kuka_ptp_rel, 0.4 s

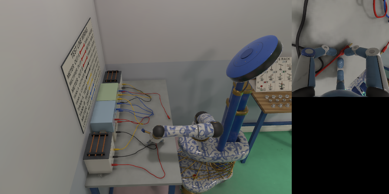R joints -94 56 -92 99 25 80 141, 423 158 7, 8 -51 -86, -79 -55 25, 22, tips 0 -19 132, 17 10 132, -16 10 132. Torso joints 289. Base. Camera 459 1096 1134, 1 -78 -63, -100 1 -3

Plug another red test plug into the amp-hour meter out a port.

GRIP(11.4)
SET_thumb({thumb_x 0.0, thumb_y 5.6, thumb_z 0.2})
SET_index({index_x -4.6, index_y -3.0, index_z -0.1})
SET_middle({middle_x 4.3, middle_y -2.6, middle_z 0.1})
